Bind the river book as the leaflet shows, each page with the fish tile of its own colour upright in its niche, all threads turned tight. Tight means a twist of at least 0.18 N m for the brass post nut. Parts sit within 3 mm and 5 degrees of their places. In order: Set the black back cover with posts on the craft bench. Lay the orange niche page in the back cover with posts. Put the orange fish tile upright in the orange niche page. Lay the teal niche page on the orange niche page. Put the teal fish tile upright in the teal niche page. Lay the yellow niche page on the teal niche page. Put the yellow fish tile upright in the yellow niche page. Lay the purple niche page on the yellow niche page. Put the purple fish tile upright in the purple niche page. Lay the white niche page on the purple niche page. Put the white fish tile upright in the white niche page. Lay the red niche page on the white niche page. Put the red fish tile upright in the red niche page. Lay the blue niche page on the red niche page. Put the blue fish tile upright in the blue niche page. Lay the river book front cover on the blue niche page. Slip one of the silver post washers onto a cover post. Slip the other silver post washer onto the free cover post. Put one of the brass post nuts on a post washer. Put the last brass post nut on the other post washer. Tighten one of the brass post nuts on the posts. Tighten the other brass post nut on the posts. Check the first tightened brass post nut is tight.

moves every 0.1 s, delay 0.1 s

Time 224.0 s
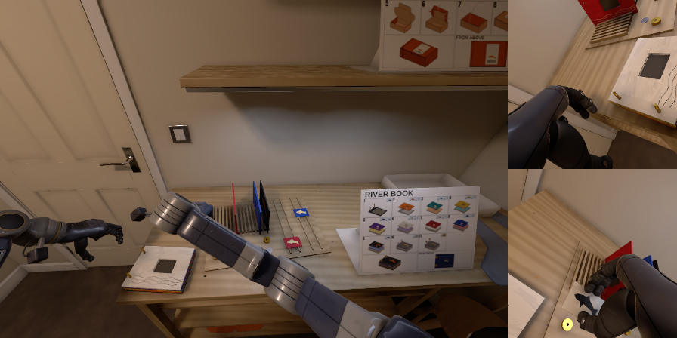C535 R450628339500600500500500600028t516525624i523566624m506571625r490543556l478542551e518612294 L378638332500600500439500421064t515493625i524414625m506414625r490459566l479461560e382601241

R463532484500502501500
R463533484500502501500
R463533485501502501500
R463533485501502501500
R465530486
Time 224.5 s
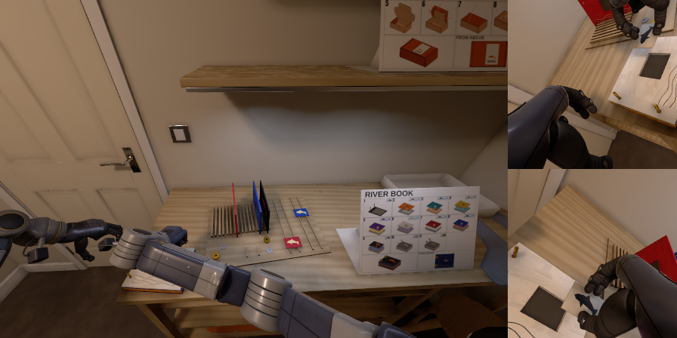C535 R429647331500600500504500600028t516525624i523566624m506571625r490543556l478542551e504608286 L378638332500600500439500421064t515493625i524414625m506414625r490459566l479461560e382601241

R479518491500501501500
R494505497
hold
hold
hold
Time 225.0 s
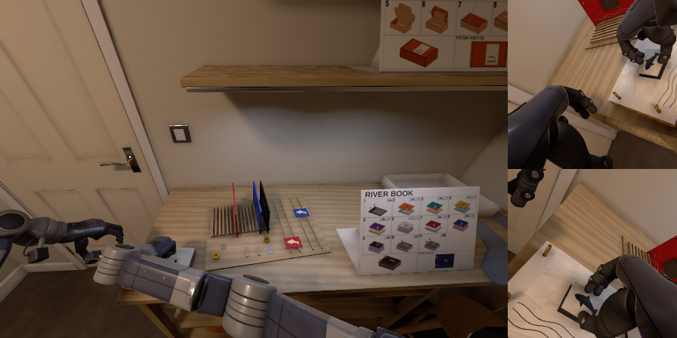C535 R423651329499600500505500600028t516525624i523566624m506571625r490543556l478542551e499605283 L378638332500600500439500421064t515493625i524414625m506414625r490459566l479461560e382601241

hold
R501503498503498503500
R502506498506497507500
R503506498505498506500
R502503498
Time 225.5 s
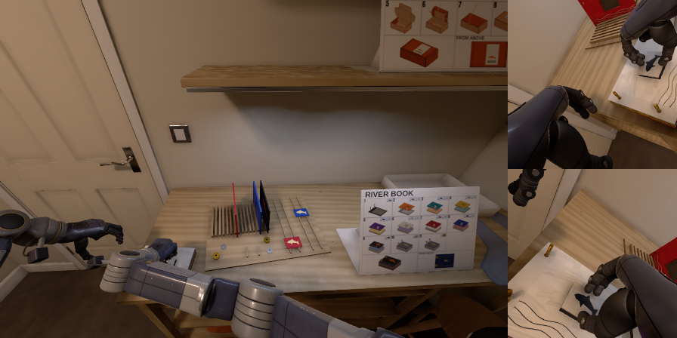C535 R423654329493600506502494600028t516525624i523566624m506571625r490543556l478542551e504610283 L378638332500600500439500421064t515493625i524414625m506414625r490459566l479461560e382601241

R502502497501500501500
R503501497
R503500498498500498500
R501500500496500497500
R500500500497500497500
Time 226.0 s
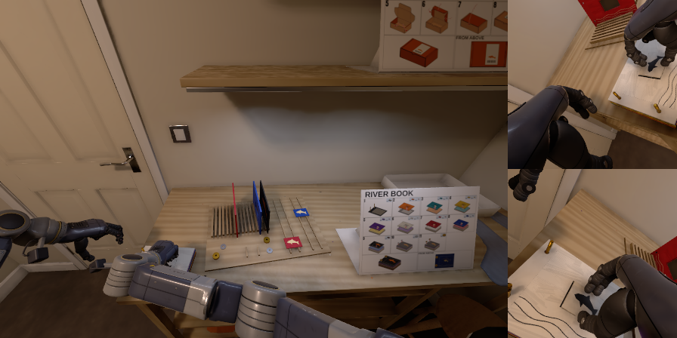C535 R423655329494600504502496600028t516525624i523565624m506571625r490543556l478542551e504610283 L378638332500600500439500421064t515493625i524414625m506414625r490459566l479461560e382601241

R500500500498500498500
Rt500504499i501503500m500496499r500499502l500499501
R501498500499500500500t499498500i501507501m500501500r500499504l501498505
Rt499493501i501509501m501504500r500497507l501497506
Rt499493501m501505500r500498508l501498507
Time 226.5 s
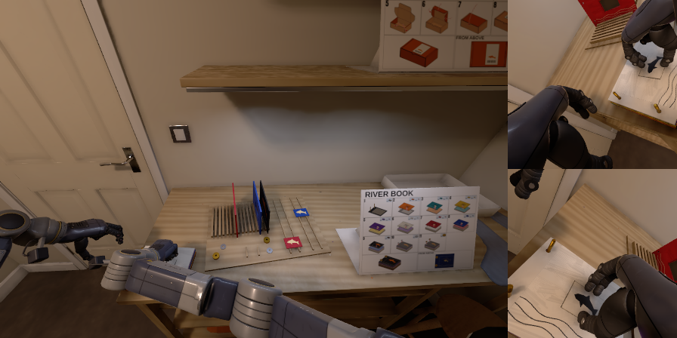C535 R423655329496600501502499600033t515524624i524572625m506572625r490541560l478540555e502608283 L378638332500600500439500421064t515493625i524414625m506414625r490459566l479461560e382601241

R501500499i500504500
Rt500498500r500500502l500500502
Rr500500501l500500501
R502497499
R502488499
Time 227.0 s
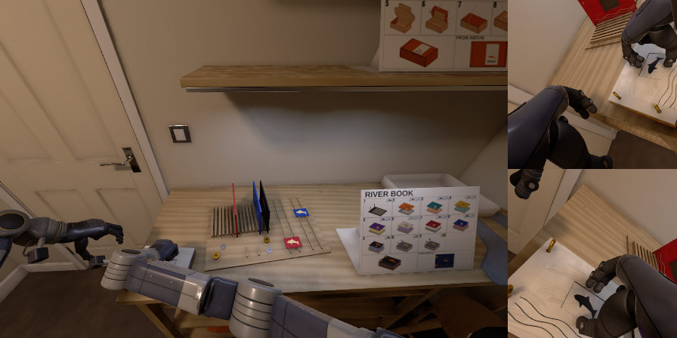C535 R423654329496600501502499600042t515519624i524575625m507576625r490540565l478539559e502608283 L378638332500600500439500421064t515493625i524414625m506414625r490459566l479461560e382601241

R502481499e498493506
R501485499
hold
hold
R518491503501502502500t500505500i500497500m500496500 L520488507502504501500t500497500i500504500m500504500
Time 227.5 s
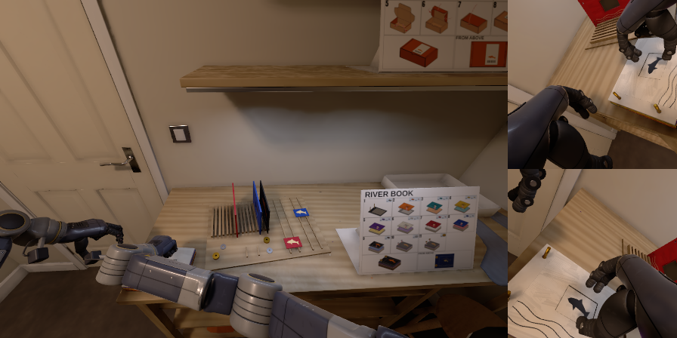C535 R423649329496600501502499600042t515519624i524575625m507576625r490540566l478539559e502607284 L378638332500600500439500421064t515493625i524414625m506414625r490459566l479461560e382601241

R536483508501504505500i500496500m500495500 L539477516504508502500t500489500i500512500m500512500e499494512
R545481510500504507500t500505500i500496500m500495500 L547472519504509502500i500512500
R545481510500504507500t500503500i500496500m500496500 L546473518503509502500t500490500i500512500m500512500
R543481509500504506500i500499500m500499499 L544474518504509502500t500490500i500512500m500512500
R541481509500504506500t501507499i500498500m499497499r500501499l501500499 L543475518504509502500t500490500i500512500m500511500e501489524
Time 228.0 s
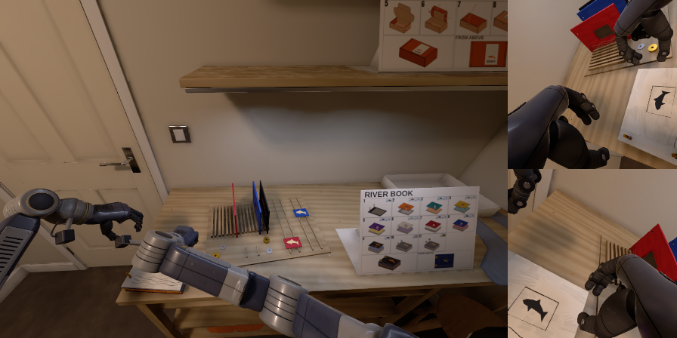C535 R444640334485599503509499600030t515524625i524570625m507570625r490540566l478539559e520619288 L401625342496600507427502432035t515480625i524430625m506430625r490459566l479461560e381598250

R541481509500504506500t500501500i500500501m500499500r500500501l501500500 L545478519504509502500t500489500i500512500m500512500e502486527
R543481509500504506500t500505499i500498500m500497500r500500499l500500499 L548482520504510502500t500488500i500506500m500505500
R543481509500504506500t500497500m500500501r500500501l500500501 L550488520505510502500t500495500i500504500m500505500
R543481509500504506500 L550494520505510503500t500495500m500502500
R542481509500504506500 L549498520505510503500t500496498i499503499m500504499l500500499e515495531
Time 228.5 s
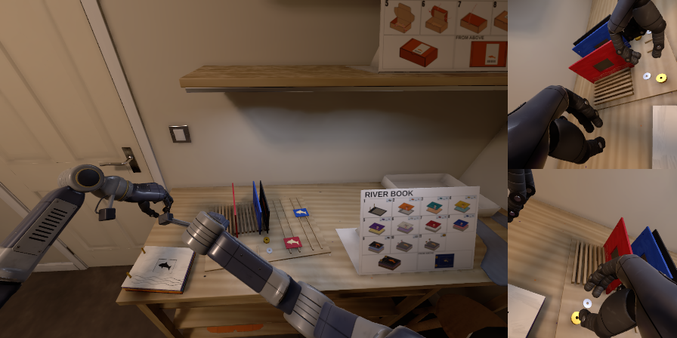C535 R466629340473596504517500599027t515526624i524568625m506568625r490540566l479539560e534626286 L426617354494599516415503447011t515467625i524441626m506441625r490459566l479461560e385593266

R541481509500504505500 L549499521505510502500t500498500i500501500m500501500e516493531
R541481509500504506500 L549499521504510502500e520494532
R542481509500503506500 L550499520504510502500e523494532
R542481509500503506500 L550499520505510502500m500499500e525494531
R542481508500504506500 L550500521505511503500l500500501e528493530
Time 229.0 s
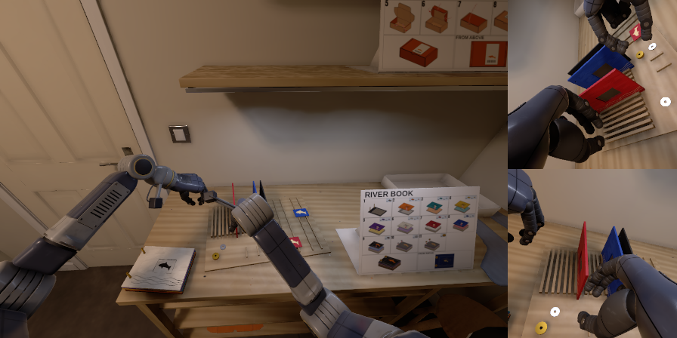C535 R488618345462592507523503597028t515525624i524568625m506568626r490540566l479539560e543629285 L453617367493597524406502465008t515465625i524442626m506442625r490459565l479461559e396589283

R542481508500504506500 L550501521505511503500e532493530
R542481509500504506500 L549503520505510502500e533494527
R541481509501504506500 L544511518505509502500
R538482508501504506500 L537518515504507502500
R523489504 L521513508502504501500
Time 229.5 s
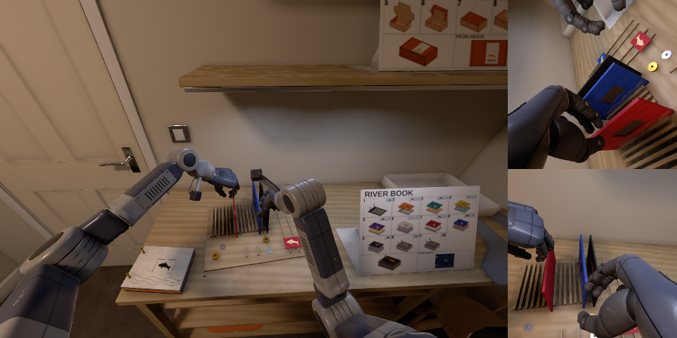C535 R510608351452587511530505595028t515525624i524568625m506568626r490540566l479539560e550629286 L478621378494594533402500482009t515465625i524442626m506441625r490459566l479461560e413587297

R507496501 L506504501
R499499499500500500500 L499499498501500499500
hold
L499501500
L499509503
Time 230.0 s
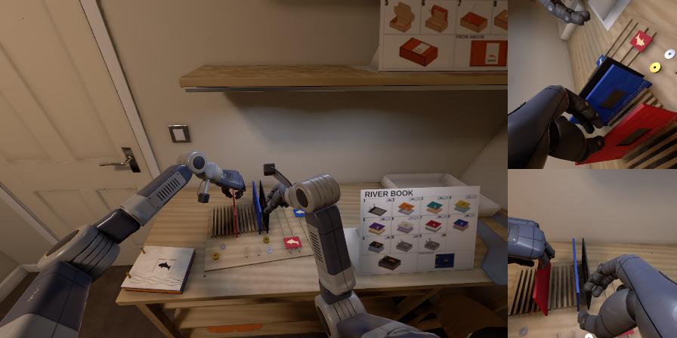C535 R512607351451587511531506595028t515525624i524568625m506568626r490540566l479539560e550629287 L479623379495594534401500483009t515465625i524442626m506441625r490459566l479461560e415588297

L499517506500501500500
L498515505
L499509502
L499505501
L499504500
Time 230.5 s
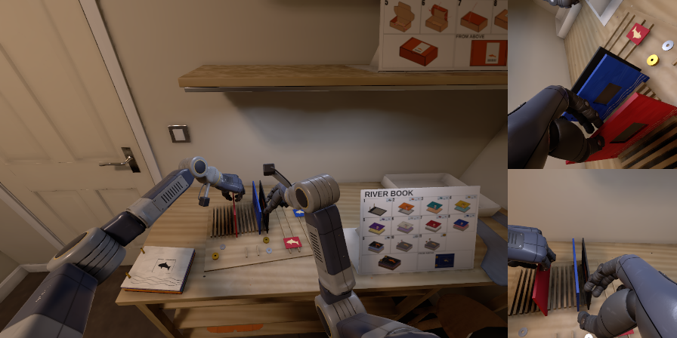C535 R512607351451587511531506595028t515525624i524568625m506568626r490540566l479539560e550629286 L478630382495594534401500484009t515465625i524442626m506441625r490459566l479461560e417590297

R501499499 L499502500
hold
L500500499
Lt500494499i500505499m500504500
L500499498t500493499i500506499m500505500
Li500505500
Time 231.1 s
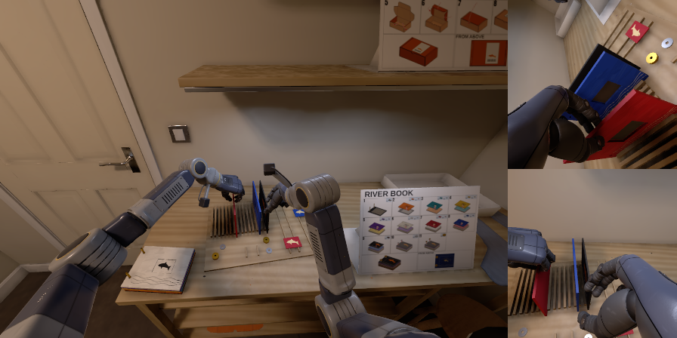C535 R512607351451587511531506595028t515525624i524568625m506568626r490540566l479539560e550629286 L478630382495594534401500484005t515463625i524444625m506443625r490459566l479461560e417591297

Lt500498500i499500500m500501500
Lt500491497i498503498m499503498l500500499
Lt501484494i498506497m499506497r500500497l501500497
Lt502480491i498509496m499508495
Lt502482493r500500497l501499497
